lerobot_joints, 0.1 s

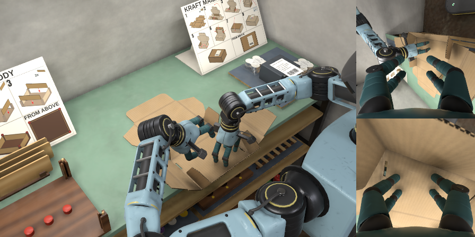R joints 69 19 -86 91 -110 87 141, 441 -15 817, 0 0 -100, -36 93 0, 60, tips 19 -38 131, 19 38 131, -19 38 131, -19 -38 131. L joints 82 80 -76 125 -56 60 130, 398 149 1032, 9 -73 -68, 0 68 -73, 42, tips 18 29 131, 19 -29 131, -19 -29 131, -19 32 131. Torso joints 665. Base. Camera -137 660 1808, 57 -46 -69, -63 -78 0
{"right_j1.pos": 69.3, "right_j2.pos": 18.7, "right_j3.pos": -86.0, "right_j4.pos": 91.0, "right_j5.pos": -109.8, "right_j6.pos": 87.3, "right_j7.pos": 140.8, "right_grip.pos": 54, "right_thumb_x.pos": 18.7, "right_thumb_y.pos": -38.1, "right_thumb_z.pos": 131.0, "right_index_x.pos": 18.6, "right_index_y.pos": 38.0, "right_index_z.pos": 131.3, "right_middle_x.pos": -18.6, "right_middle_y.pos": 38.0, "right_middle_z.pos": 131.2, "right_ring_x.pos": -18.6, "right_ring_y.pos": -38.1, "right_ring_z.pos": 131.0, "left_j1.pos": 82.0, "left_j2.pos": 80.0, "left_j3.pos": -75.9, "left_j4.pos": 124.9, "left_j5.pos": -55.7, "left_j6.pos": 59.9, "left_j7.pos": 129.8, "left_grip.pos": 38, "left_thumb_x.pos": 18.5, "left_thumb_y.pos": 28.8, "left_thumb_z.pos": 130.8, "left_index_x.pos": 18.6, "left_index_y.pos": -29.3, "left_index_z.pos": 131.0, "left_middle_x.pos": -18.6, "left_middle_y.pos": -29.1, "left_middle_z.pos": 131.1, "left_ring_x.pos": -18.6, "left_ring_y.pos": 31.9, "left_ring_z.pos": 131.2, "t1.pos": 664.6, "forward.pos": 0.0, "left.pos": 0.0, "turn_left.pos": 0.0}

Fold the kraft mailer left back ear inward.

{"right_j1.pos": 69.4, "right_j2.pos": 19.8, "right_j3.pos": -83.6, "right_j4.pos": 92.3, "right_j5.pos": -108.2, "right_j6.pos": 86.4, "right_j7.pos": 142.3, "right_grip.pos": 51, "right_thumb_x.pos": 18.2, "right_thumb_y.pos": -34.6, "right_thumb_z.pos": 131.0, "right_index_x.pos": 18.6, "right_index_y.pos": 36.0, "right_index_z.pos": 131.8, "right_middle_x.pos": -18.6, "right_middle_y.pos": 35.0, "right_middle_z.pos": 131.2, "right_ring_x.pos": -18.6, "right_ring_y.pos": -34.2, "right_ring_z.pos": 131.0, "left_j1.pos": 85.9, "left_j2.pos": 68.2, "left_j3.pos": -76.4, "left_j4.pos": 115.9, "left_j5.pos": -68.9, "left_j6.pos": 66.3, "left_j7.pos": 137.2, "left_grip.pos": 29, "left_thumb_x.pos": 18.5, "left_thumb_y.pos": 23.8, "left_thumb_z.pos": 130.8, "left_index_x.pos": 18.6, "left_index_y.pos": -24.3, "left_index_z.pos": 131.0, "left_middle_x.pos": -18.6, "left_middle_y.pos": -24.1, "left_middle_z.pos": 131.1, "left_ring_x.pos": -18.6, "left_ring_y.pos": 32.2, "left_ring_z.pos": 131.5, "t1.pos": 664.1, "forward.pos": 0.0, "left.pos": -0.1, "turn_left.pos": 0.0}
